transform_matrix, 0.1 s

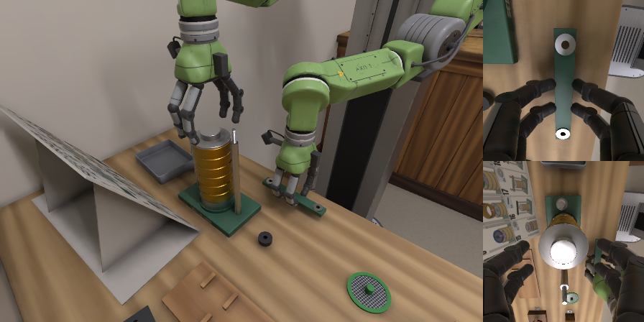R 591 -17 224, 0 0 -100, -99 -10 0, 87, tips 18 -52 147, 18 51 147, -18 51 147, -18 -51 147. L 459 99 33, 0 0 -100, -100 -10 0, 19, tips 19 18 146, 18 -17 146, -18 -17 146, -18 18 146. Camera 830 355 464, -51 -61 -60, -75 66 -3
right matrix: 0.101 -0.995 0.004 0.591 -0.995 -0.101 -0.003 -0.017 0.003 -0.004 -1.000 0.224; gripper: 0.087; thumb: 0.018 -0.052 0.147; index: 0.018 0.051 0.147; middle: -0.018 0.051 0.147; ring: -0.018 -0.051 0.147
left matrix: 0.097 -0.995 -0.002 0.459 -0.995 -0.097 0.003 0.099 -0.003 0.002 -1.000 0.033; gripper: 0.019; thumb: 0.019 0.018 0.146; index: 0.018 -0.017 0.146; middle: -0.018 -0.017 0.146; ring: -0.018 0.018 0.146

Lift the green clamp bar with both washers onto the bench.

right matrix: 0.101 -0.995 0.004 0.591 -0.995 -0.101 -0.002 -0.017 0.003 -0.004 -1.000 0.224; gripper: 0.088; index: 0.018 0.052 0.147; middle: -0.018 0.052 0.147; ring: -0.018 -0.052 0.147
left matrix: 0.098 -0.995 0.001 0.459 -0.995 -0.098 0.004 0.101 -0.004 -0.001 -1.000 0.020; gripper: 0.005; thumb: 0.019 0.010 0.143; index: 0.018 -0.007 0.141; middle: -0.018 -0.007 0.142; ring: -0.018 0.008 0.142
